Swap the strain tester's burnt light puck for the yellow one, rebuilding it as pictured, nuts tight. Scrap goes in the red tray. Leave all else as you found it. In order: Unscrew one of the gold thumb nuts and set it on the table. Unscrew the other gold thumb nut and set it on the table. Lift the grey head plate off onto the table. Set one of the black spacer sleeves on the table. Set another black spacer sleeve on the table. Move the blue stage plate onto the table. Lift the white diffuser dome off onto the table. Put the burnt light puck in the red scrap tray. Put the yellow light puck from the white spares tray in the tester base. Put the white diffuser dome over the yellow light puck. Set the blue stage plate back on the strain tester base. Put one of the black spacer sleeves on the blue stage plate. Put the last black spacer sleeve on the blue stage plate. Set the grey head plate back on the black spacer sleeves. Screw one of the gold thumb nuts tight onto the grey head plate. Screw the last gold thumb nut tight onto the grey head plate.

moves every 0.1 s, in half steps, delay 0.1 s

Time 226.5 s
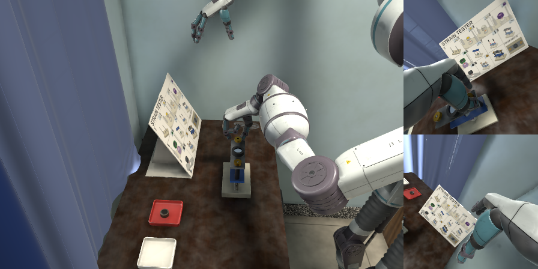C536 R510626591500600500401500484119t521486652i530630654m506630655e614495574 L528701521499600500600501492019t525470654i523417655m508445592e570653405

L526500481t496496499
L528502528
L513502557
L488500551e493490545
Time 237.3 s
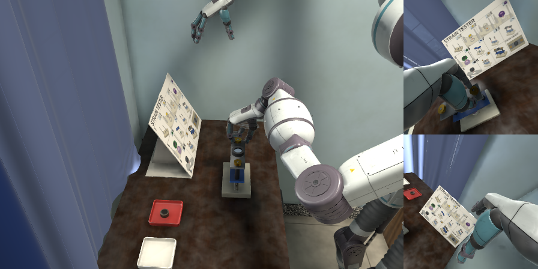C536 R510626590500600500401500484119t521486652i530630654m506630655e614495574 L532701519498600500600502492017t521467653i522414655m508445593e571655400

L473500517
L472498470
L487500443
L504502466t498499500
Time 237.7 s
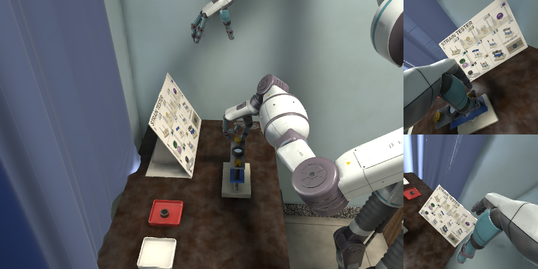C536 R510626591500600500401500484119t521486652i530630654m506630655e614495574 L528701521499600500600501491019t525470653i523416655m508445593e570654405

L512502505t497496500
L514500521t499497500
L505502511t500499500
hold
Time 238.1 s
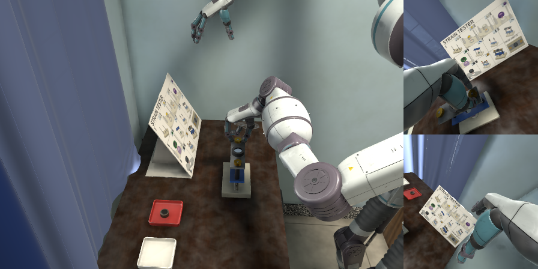C536 R510626590500600500401500484119t521486652i530630654m506630655e614495574 L530701520499600500600501492016t521467653i523416655m508445593e571655402

hold
hold
hold
hold
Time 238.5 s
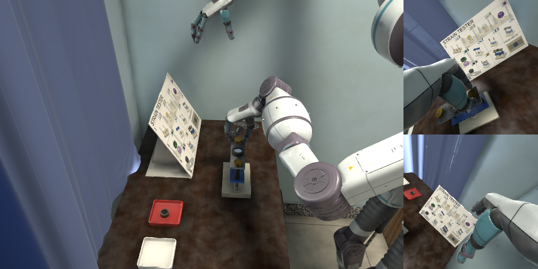C536 R510626590500600500401500484119t521486652i530630654m506630655e614495574 L530701520499600500600501492015t521467653i523416655m508445593e571655403

hold
hold
hold
L508498483e498496484
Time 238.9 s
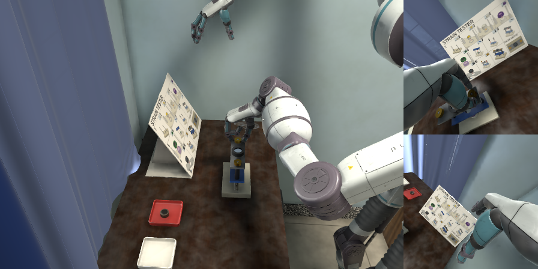C536 R510626591500600500401500484119t521486652i530630654m506630655e614495574 L530701520499600500600501492015t521467653i523416655m508445593e571655403

L514498476e500498475
L512500507e500500508
L508502546e500500548
L490500548e497494546
